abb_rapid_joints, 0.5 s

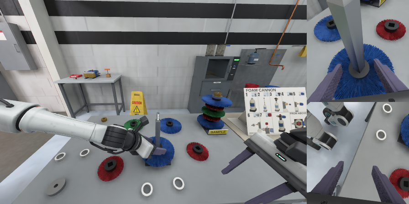R joints 130 74 -125 123 -63 72 -71, 357 -233 102, 0 39 -92, 92 37 16, 70. L joints 108 36 -120 118 -131 37 68, 518 26 60, 54 -45 -71, -64 -77 0, 78. Torso joints 228. Base. Camera 162 9 469, 90 8 -43, 9 -100 0
T_ROB_R: MoveAbsJ [130.1,74.3,-125.0,123.5,-62.8,71.5,-70.8], vmax, fine, tool0;
T_ROB_R: g_MoveTo 70.1;
T_ROB_L: MoveAbsJ [108.1,35.6,-120.3,118.5,-131.4,37.4,68.4], vmax, fine, tool0;
T_ROB_L: g_MoveTo 78.1;
Set_torso [227.8];
Set_base [0.0,0.0,0.0];

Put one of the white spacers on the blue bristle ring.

T_ROB_R: MoveAbsJ [123.9,65.8,-120.9,128.9,-66.6,58.4,-47.1], vmax, fine, tool0;
T_ROB_L: MoveAbsJ [115.8,44.8,-124.4,127.7,-125.6,37.1,61.7], vmax, fine, tool0;
Set_base [-0.1,0.0,0.0];
